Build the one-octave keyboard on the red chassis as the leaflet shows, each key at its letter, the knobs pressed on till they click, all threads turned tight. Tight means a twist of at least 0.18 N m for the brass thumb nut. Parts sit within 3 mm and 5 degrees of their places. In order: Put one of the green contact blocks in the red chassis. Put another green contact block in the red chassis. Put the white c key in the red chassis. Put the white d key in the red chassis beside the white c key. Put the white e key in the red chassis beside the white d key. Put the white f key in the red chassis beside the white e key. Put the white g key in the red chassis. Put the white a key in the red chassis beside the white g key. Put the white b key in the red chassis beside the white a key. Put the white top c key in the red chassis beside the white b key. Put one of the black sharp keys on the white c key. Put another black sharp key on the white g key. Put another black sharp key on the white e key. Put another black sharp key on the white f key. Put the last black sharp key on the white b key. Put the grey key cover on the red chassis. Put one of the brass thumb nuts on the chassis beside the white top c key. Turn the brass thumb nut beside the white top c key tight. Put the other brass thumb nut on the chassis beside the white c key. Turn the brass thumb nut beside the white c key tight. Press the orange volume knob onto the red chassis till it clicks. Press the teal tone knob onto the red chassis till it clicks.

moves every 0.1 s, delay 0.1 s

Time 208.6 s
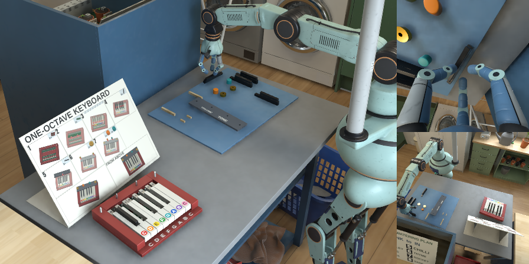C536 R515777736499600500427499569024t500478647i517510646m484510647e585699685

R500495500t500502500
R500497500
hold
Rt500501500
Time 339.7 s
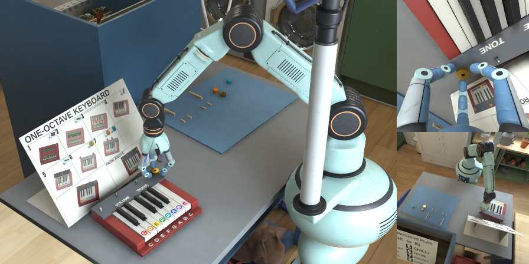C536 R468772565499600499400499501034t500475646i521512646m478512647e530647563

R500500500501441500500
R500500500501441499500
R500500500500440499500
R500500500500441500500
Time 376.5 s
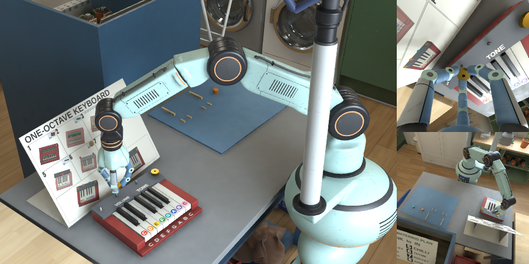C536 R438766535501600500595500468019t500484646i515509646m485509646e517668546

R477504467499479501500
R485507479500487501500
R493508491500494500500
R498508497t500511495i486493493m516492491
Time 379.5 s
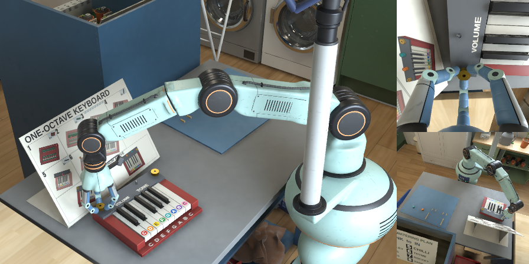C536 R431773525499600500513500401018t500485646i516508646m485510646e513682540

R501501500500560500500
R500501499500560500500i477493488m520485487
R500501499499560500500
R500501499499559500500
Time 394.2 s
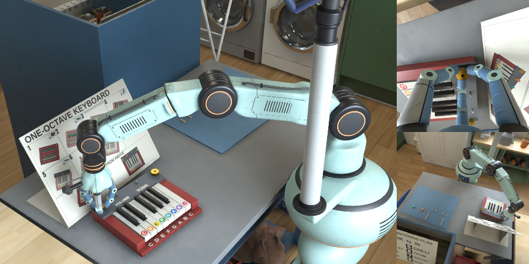C536 R431773524500600501505499600019t500483646i514509646m483507647e512684539

R500500501499560501500
R500500500500559501500
R500500500500555500500t500512494i483493491m519492490
R500500500500534500500t500504498i494498497m507497497
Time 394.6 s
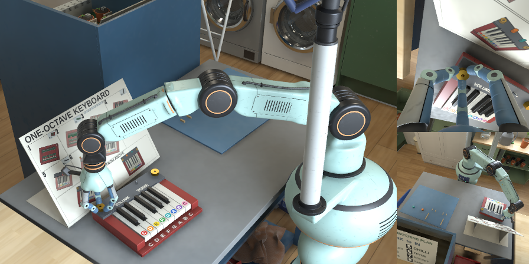C536 R431773524500600500580500559019t500484646i514509646m483508647e512683540

R500500500500513500500t500499500i501500500m499500500
Rt500496500i502501500m497501500
Rt500495500i503502500m496502500
Rt500493500i506504499m495503499
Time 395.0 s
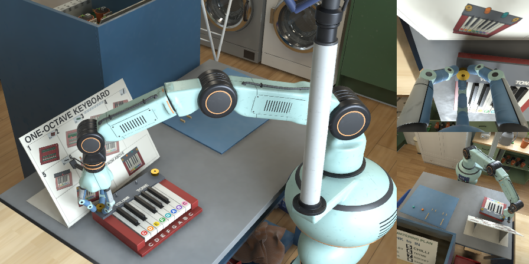C536 R431773524500600500591500541024t500481646i517510647m481509647e512683540

Rt500495501m497503500
Ri503502500m499502500
R500500500500495500500
R500500500500475500500
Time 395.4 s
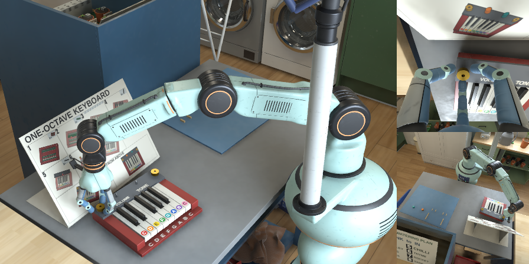C536 R431773524500600500591500542035t500475647i522513646m478512647e512683540

R500500500500453500500i500499500
R500500500501443500500
R500500500501441500500
R500500500500441500500
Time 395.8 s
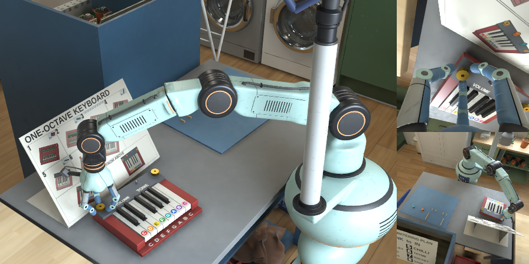C536 R431773524500600500543500590035t500475647i522513646m478513647e512683539

R500500500500441499500
R500500500500440499500
R500500500500439500500
R500499500500440500500
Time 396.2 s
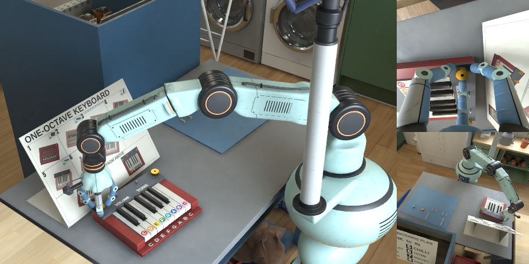C536 R431773524500600500457500590035t500475647i522512646m478513647e512683540

R500500500501441500500
R500501500501440500500
R500500500500441499500
R500500500500440499500
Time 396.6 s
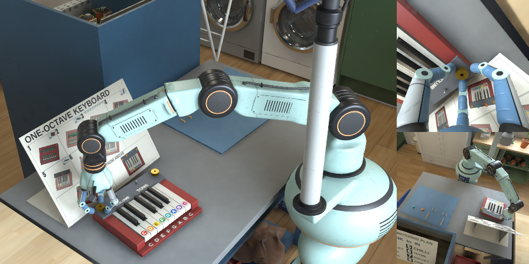C536 R431773524499600501403499524035t500475647i522512646m478513647e512683539

R500500500500440500500
R500500500501440500500
R500500500501440500500
R500500500500441500500
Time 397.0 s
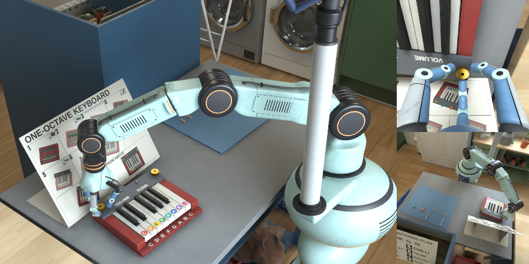C536 R431773524499600501421500439035t500475647i522512646m478513647e512683539

R500500500500441499500
R500500500501441499500
R500500500501440500500
R500500500500440500500
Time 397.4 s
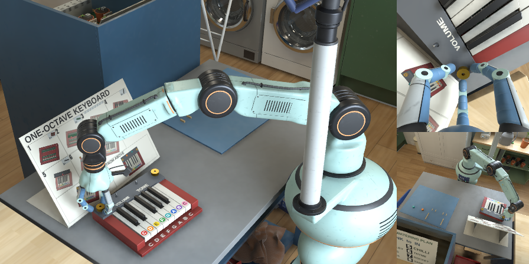C536 R431773524500600500498500400035t500475647i522512646m478513647e512683540

R500500500500441500500
R500500500501440500500
R500500500501440500500t500506500i496498500m505497500
R500500500500439500500
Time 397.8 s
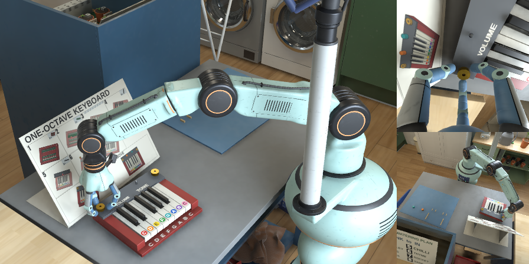C536 R431773524499600500576501436034t500475647i522512646m478512647e512683540

R500500500500445500500t500506500i496498500m505497500
R500500500500466500500t500506500i496498500m505497500
R500500500500487500500t500505500i496498500m505497500
Rt500501499i496498500m501500499
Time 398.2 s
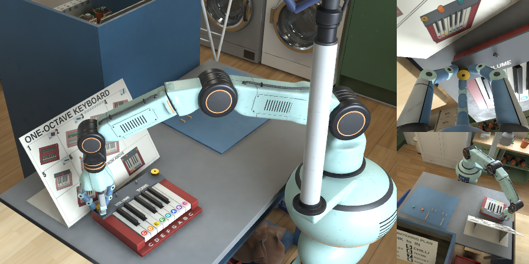C536 R431773524499600500600501494022t500482647i517510647m483509647e512683540

Rt500505497i495497497m507497496
Rt500512494i487492492m515492491
Rt500514493i486491491m518491490
Rt500513494m517492491
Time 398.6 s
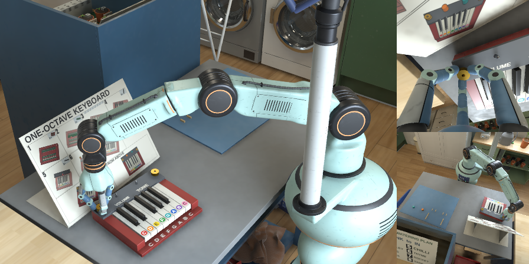C536 R431773524499600500600500495019t500484646i516509646m484508646e512683540

hold
R500499500500504500500
R500499500500525500500
R501499500500547500500
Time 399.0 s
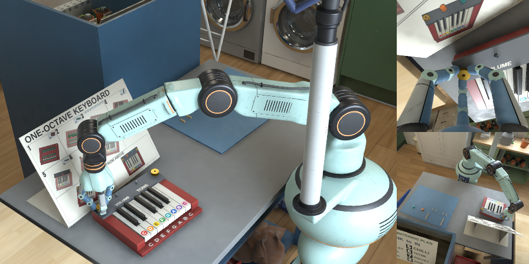C536 R431773524499600500598500479019t500484646i516509646m484509646e512683540

R501499500500558500500i484491491m517491491
R500499500500559500500t500515493i482491490m518489490
R500499500500559500500t500516492i480490488m520488488
R500499500499560501500t500517491i478489487m521488487
